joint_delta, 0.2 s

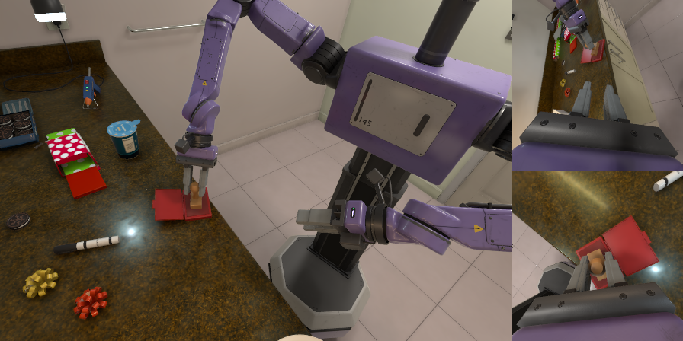R joints 150 54 1 117 107 24 -13, 498 -319 976, 39 26 -88, 56 -83 0, 29. L joints 116 45 54 122 -42 -11 77, 452 -18 1079, 20 -83 -52, -52 36 -77, 26. Torso joints 825. Camera 808 93 1525, -60 -43 -68, -64 76 9

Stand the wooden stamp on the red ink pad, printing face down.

R498501501499501501498526
